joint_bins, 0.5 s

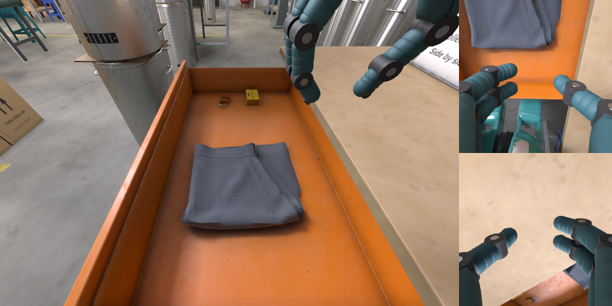R joints 116 88 -124 98 -70 65 58, 437 -430 952, 0 0 -100, -81 59 0, 39, tips 0 -29 146, 12 27 147, -12 27 147. L joints 119 20 -95 94 -71 67 2, 351 -107 955, 0 -1 -100, -2 -100 1, 39, tips 0 28 146, 12 -27 146, -12 -27 147. Torso joints 479. Base. Head 0 48. Camera 187 0 1032, 67 0 -74, 0 -100 0

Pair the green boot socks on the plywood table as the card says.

129 129 128 130 127 128 129 77 128 128 128 128 128 128 128 128 128 128 128 128 129 128 128 129 78 128 128 128 128 128 128 128 128 128 128 83 122 108 128 128
